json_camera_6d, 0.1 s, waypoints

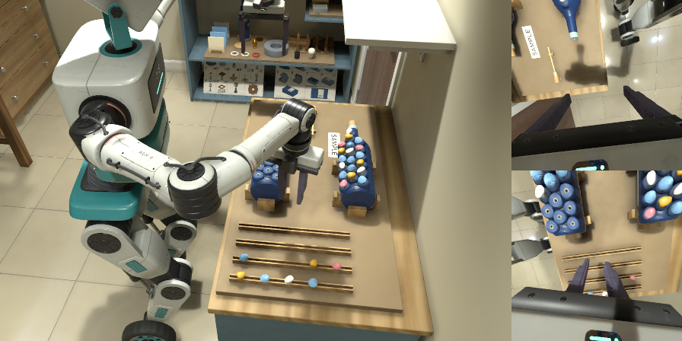R 91 65 1120, 0 72 70, 92 27 -27, 36. L 27 -414 1489, 0 72 69, -99 -7 8, 128. Base. Camera 988, 0 -72 -69
{"right": {"position": [0.091, 0.065, 1.120], "rotation": [0.382, -0.646, 0.661, 0.924, 0.266, -0.274], "gripper": 0.036}, "left": {"position": [0.027, -0.414, 1.489], "rotation": [-0.107, 0.690, -0.716, -0.994, -0.074, 0.078], "gripper": 0.128}, "base": [0.000, 0.000, 0.000]}

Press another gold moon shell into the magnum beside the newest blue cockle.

{"right": {"position": [0.130, 0.136, 1.083], "rotation": [0.218, -0.677, 0.703, 0.976, 0.152, -0.156], "gripper": 0.036}, "left": {"position": [0.026, -0.414, 1.488], "rotation": [-0.114, 0.685, -0.720, -0.993, -0.079, 0.082], "gripper": 0.128}, "base": [0.000, 0.000, 0.000]}
